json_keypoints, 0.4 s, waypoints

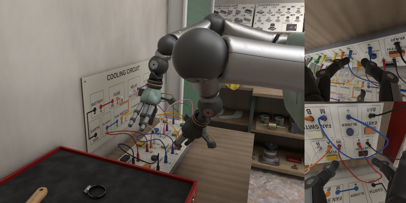R 613 -5 178, 16 14 -98, 9 98 16, 71, tips 0 -45 145, 23 100 132, 0 44 147, -23 103 129. L 462 6 116, 39 -39 -83, 60 79 -9, 23, tips 0 22 145, 23 -103 129, 0 -19 147, -23 -100 131. Base. Camera 337 843 544, 27 -92 -29, -96 -29 1
{"right": {"points": [594.7, -21.5, 295.5, 609.3, -49.3, 171.0, 617.5, 40.3, 185.3], "thumb": [0.0, -45.2, 144.8], "index": [23.0, 99.5, 131.9], "middle": [0.0, 43.6, 146.7], "ring": [-23.0, 103.0, 128.7]}, "left": {"points": [415.8, 53.0, 215.7, 475.5, 23.0, 113.7, 449.4, -11.4, 117.8], "thumb": [0.0, 21.6, 145.0], "index": [23.0, -102.6, 129.0], "middle": [0.0, -19.4, 146.7], "ring": [-23.0, -100.1, 131.4]}, "base": [0.0, 0.0, 0.000]}

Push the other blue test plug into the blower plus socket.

{"right": {"points": [589.9, -20.8, 340.4, 610.7, -49.4, 217.0, 617.4, 40.7, 231.1], "thumb": [0.0, -45.0, 144.7], "index": [23.0, 103.6, 127.9], "middle": [0.0, 43.8, 146.8], "ring": [-23.0, 102.6, 128.7]}, "left": {"points": [416.9, 54.0, 215.6, 476.8, 24.0, 113.7, 450.4, -10.7, 117.8], "index": [23.0, -102.3, 129.5], "middle": [0.0, -18.9, 146.5], "ring": [-23.0, -104.0, 127.6]}, "base": [0.1, 0.2, 0.000]}
